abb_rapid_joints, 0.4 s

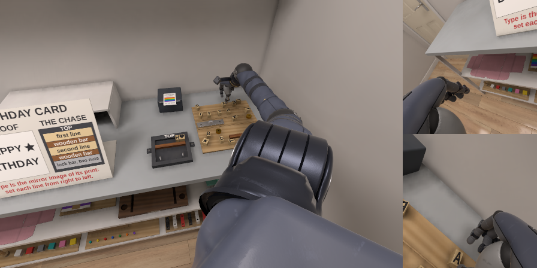R joints -5 57 32 56 52 -53 -5, 371 -794 63, 1 0 -100, 75 -66 0, 21, tips 15 22 124, 15 72 125, 6 43 74, -10 40 66, -22 39 59. L joints 57 46 -70 95 39 -62 54, 611 228 99, 0 0 -100, -100 0 0, 96, tips 15 12 123, 21 -106 124, 4 -106 125, -13 -107 122, -28 -104 102. Torso joints 794. Base. Head -60 48. Camera 89 -68 653, 33 -58 -75, -87 -50 0
T_ROB_R: MoveAbsJ [-4.6,56.8,31.6,55.7,52.1,-52.9,-4.8], vmax, fine, tool0;
T_ROB_R: g_MoveTo 20.8;
T_ROB_R: Set_thumb [14.7,21.9,124.3];
T_ROB_R: Set_index [15.3,72.3,125.5];
T_ROB_R: Set_middle [6.4,43.1,74.3];
T_ROB_R: Set_ring [-9.8,39.9,65.8];
T_ROB_R: Set_little [-21.6,39.3,59.3];
T_ROB_L: MoveAbsJ [57.1,46.2,-70.4,95.1,38.5,-62.4,53.6], vmax, fine, tool0;
T_ROB_L: g_MoveTo 96.0;
T_ROB_L: Set_thumb [15.1,12.0,123.1];
T_ROB_L: Set_index [21.1,-105.6,124.2];
T_ROB_L: Set_middle [4.0,-106.2,125.3];
T_ROB_L: Set_ring [-12.6,-106.9,121.5];
T_ROB_L: Set_little [-28.2,-104.4,102.2];
Set_torso [794.0];
Set_base [0.0,0.0,0.0];
Set_head [-60.3,48.3];

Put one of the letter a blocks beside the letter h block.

T_ROB_R: MoveAbsJ [-3.5,55.9,30.4,54.1,51.8,-51.2,-5.6], vmax, fine, tool0;
T_ROB_R: Set_thumb [14.8,21.8,124.3];
T_ROB_R: Set_index [14.5,72.0,125.4];
T_ROB_R: Set_middle [6.4,43.3,73.8];
T_ROB_R: Set_ring [-9.8,39.9,65.4];
T_ROB_R: Set_little [-21.4,39.3,59.4];
T_ROB_L: MoveAbsJ [57.2,46.2,-70.4,95.0,38.5,-62.4,53.6], vmax, fine, tool0;
Set_head [-60.2,48.3];
